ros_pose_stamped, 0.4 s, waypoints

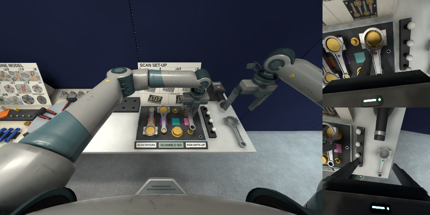R 505 -418 154, 0 0 -100, 0 -100 0, 128. L 530 -178 58, 0 0 -100, 0 -100 0, 32. Base. Head 0 50. Camera 133 -4 601, 64 0 -77, 0 -100 0
right_pose: {position: {x: 0.5050, y: -0.4180, z: 0.1537}, orientation: {x: -1.000, y: 0.000, z: 0.001, w: 0.001}}
right_gripper: {position: 0.1280}
left_pose: {position: {x: 0.5295, y: -0.1778, z: 0.0581}, orientation: {x: -1.000, y: 0.000, z: 0.002, w: 0.001}}
left_gripper: {position: 0.0322}
base: {forward: 0.0000, left: 0.0000, turn_left: 0.000}
head: {pan: 0.001, tilt: 0.871}

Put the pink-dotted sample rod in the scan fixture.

right_pose: {position: {x: 0.5048, y: -0.4176, z: 0.1539}, orientation: {x: -1.000, y: 0.000, z: 0.001, w: 0.001}}
left_pose: {position: {x: 0.5298, y: -0.1764, z: 0.0541}, orientation: {x: -1.000, y: 0.000, z: 0.000, w: 0.000}}
left_gripper: {position: 0.0222}
base: {forward: 0.0000, left: 0.0001, turn_left: 0.000}
head: {pan: -0.001, tilt: 0.872}
